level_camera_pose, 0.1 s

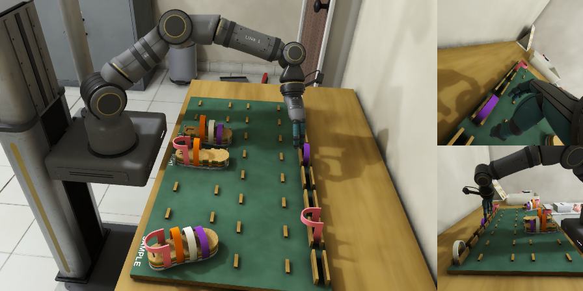R 223 559 771, 12 99 -3, -11 -1 -99, 64, tips 13 1 104, 18 77 105, 4 78 105. Base. Camera 650, 1 61 79, 100 -1 0
R556640443512599497489499401064t500500500i500500500m500500500 B500500500

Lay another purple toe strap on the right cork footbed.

R562641441513599498489499401064i500501500m500501500
